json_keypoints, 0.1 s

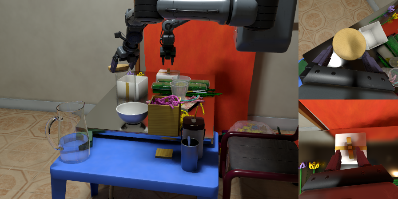R 449 -658 604, 8 -55 -83, -99 -15 0, 46. L 588 -102 712, 40 -37 -84, -68 -73 0, 92. Base. Camera 172 1297 1105, 19 -92 -36, -98 -20 -1
{"right": {"points": [439.0, -591.9, 703.4, 481.1, -653.4, 603.8, 416.3, -663.2, 604.0]}, "left": {"points": [539.6, -57.2, 812.7, 549.7, -143.0, 712.4, 626.0, -60.8, 712.4]}, "base": [0.0, 0.0, 0.000]}

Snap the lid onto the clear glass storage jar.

{"right": {"points": [438.8, -592.0, 703.6, 480.9, -653.5, 604.0, 416.1, -663.3, 604.2]}, "left": {"points": [516.2, -84.8, 802.7, 533.8, -166.5, 702.4, 599.9, -87.4, 702.4]}, "base": [-0.1, 0.3, 0.000]}
